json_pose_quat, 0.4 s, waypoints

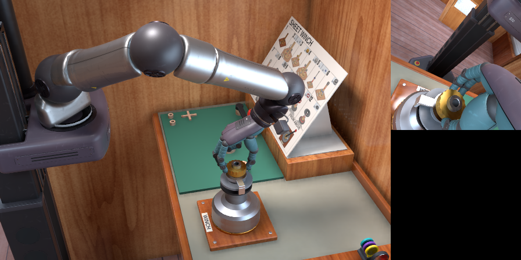R 457 -152 197, -1 -2 -100, -98 17 1, 41, tips 15 18 124, 24 75 125, 6 74 125, -10 43 56, -22 42 51. Base. Camera 206 -1041 954, 14 81 -57, 98 -19 -3
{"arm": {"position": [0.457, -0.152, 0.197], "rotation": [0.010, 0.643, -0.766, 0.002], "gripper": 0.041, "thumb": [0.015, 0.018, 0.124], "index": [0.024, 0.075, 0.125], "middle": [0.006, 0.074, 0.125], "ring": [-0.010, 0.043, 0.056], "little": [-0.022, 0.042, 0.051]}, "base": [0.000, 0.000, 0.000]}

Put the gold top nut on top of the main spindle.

{"arm": {"position": [0.457, -0.152, 0.190], "rotation": [0.007, 0.554, -0.833, 0.004], "gripper": 0.027, "thumb": [0.016, 0.040, 0.119], "index": [0.023, 0.063, 0.123], "middle": [0.006, 0.063, 0.122], "little": [-0.021, 0.041, 0.051]}}
